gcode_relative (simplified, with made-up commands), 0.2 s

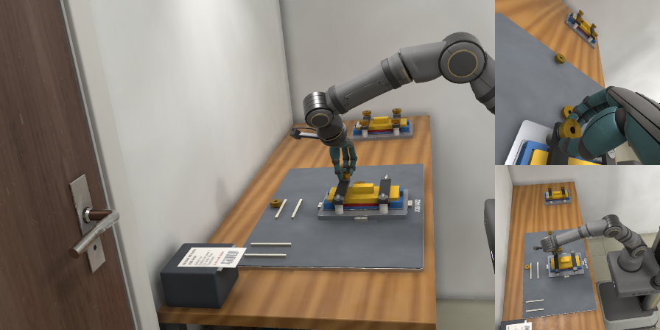R 497 -74 835, 0 1 -100, -39 -92 -1, 22, tips 13 21 105, 20 56 105, 5 56 106. Base. Camera 285 1287 1338, 30 -90 -31, -95 -27 -14

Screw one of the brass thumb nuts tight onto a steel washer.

G91 G1 X0.0 Y0.0 Z0.0 A0.1 B0.1 C-14.5 S7.2
